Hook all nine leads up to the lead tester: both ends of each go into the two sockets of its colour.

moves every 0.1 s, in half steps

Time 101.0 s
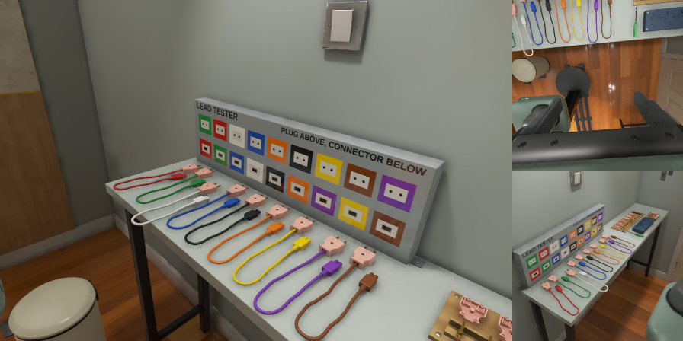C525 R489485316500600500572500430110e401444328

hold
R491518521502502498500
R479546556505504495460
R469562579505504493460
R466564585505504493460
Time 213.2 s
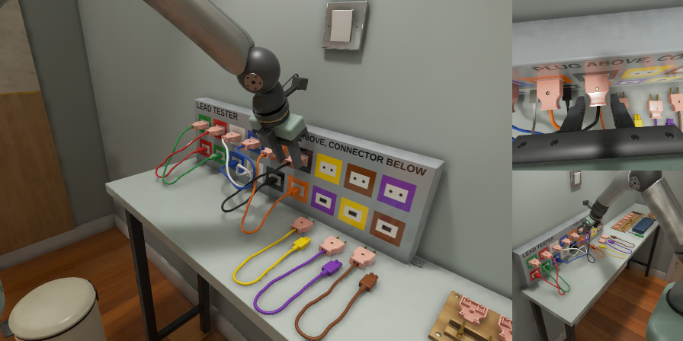C525 R521568407534587534572499430038e427467371

R488474482
R480458465500500498497
R488496444502500498500
R502550430
R513576423502500498500
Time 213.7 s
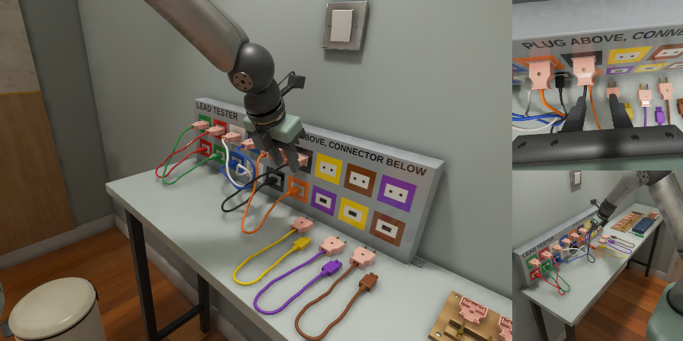C525 R519568396535587535572499430035e427463364

R511578423504500498500
R511576423504500498500
R513576427502500498500
R514576449502500498500e560534467
R517570472
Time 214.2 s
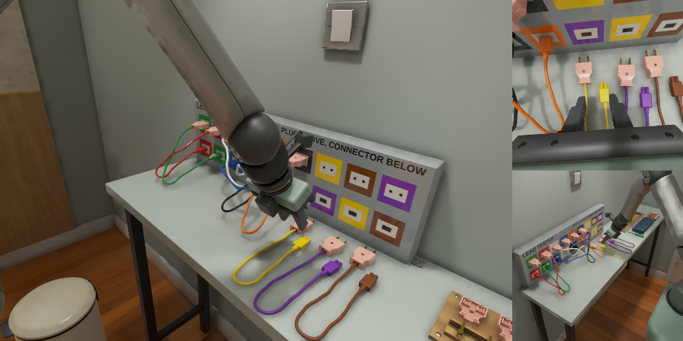C525 R522587378537585537571500430035e443470353

R512542487
R502512498
R500500500500500498500
hold
hold
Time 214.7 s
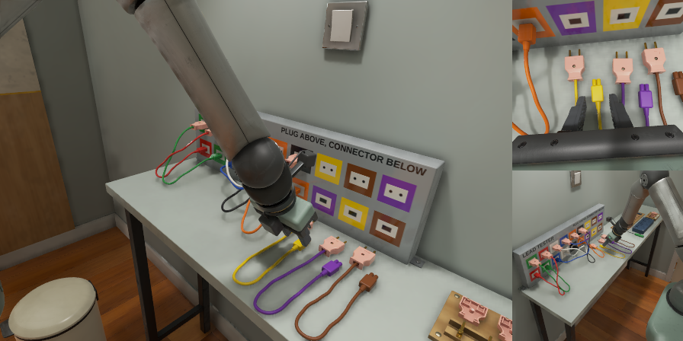C525 R524595375538585538571500430035e447473352

R505514509
R513528514500498502500
R515528514
R511520511
R505512507
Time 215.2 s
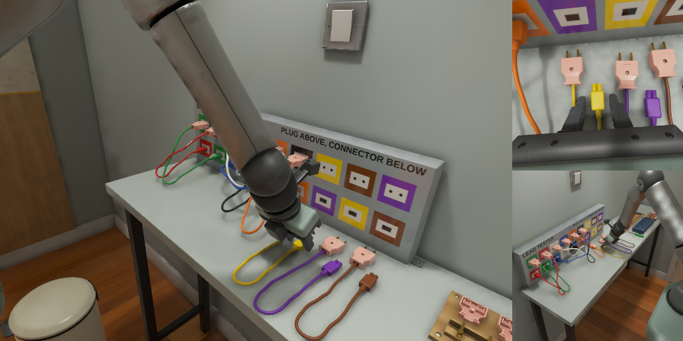C525 R527600378536585538572500431035e451478354

hold
hold
R500498500500500500465
hold
hold
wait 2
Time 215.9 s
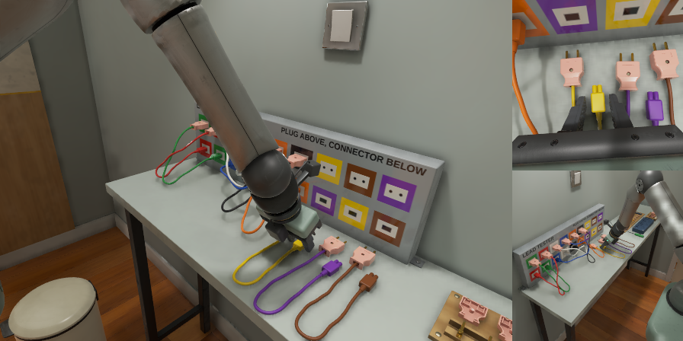C525 R527601378536585538572500431026e451478355

hold
hold
hold
R515476492
R534452488
R551452498
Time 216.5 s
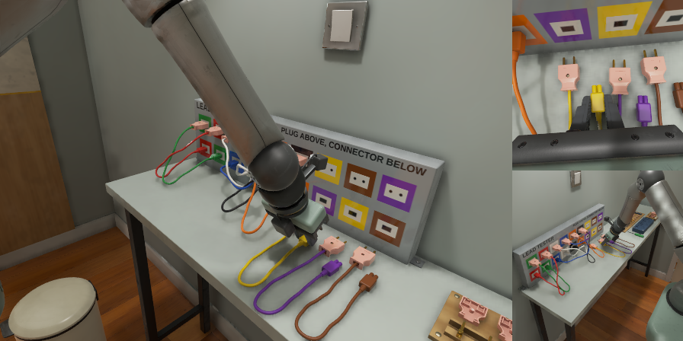C525 R531595377536585538572500431020e450477354

R561464513
R564472518
R562474517
R550482520
R536490522
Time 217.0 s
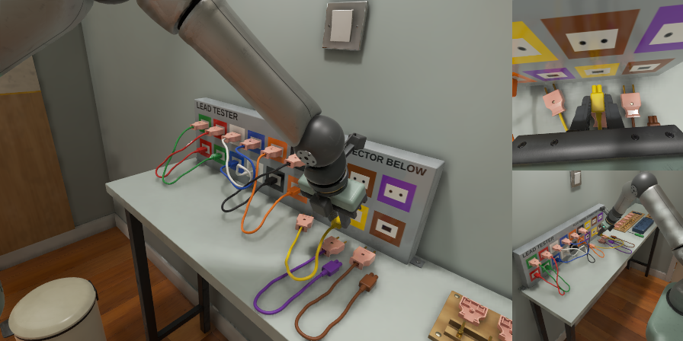C525 R547588381536585538572500431020e453483359

R518496514
hold
hold
R502502500500498500500
R506502503
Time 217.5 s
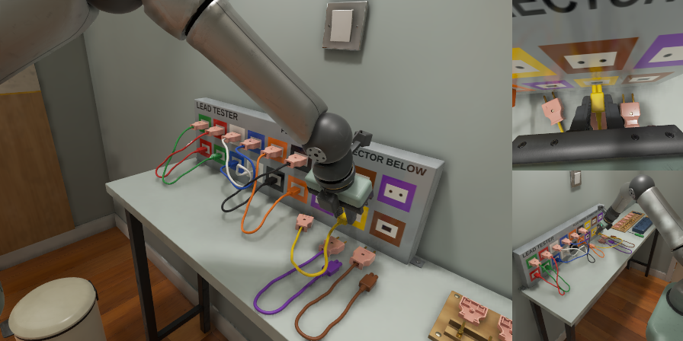C525 R549587383536585538572500431020e454485360

R507502507
R511498511
R512500516
R516504522500500498500
R517506528502500496500
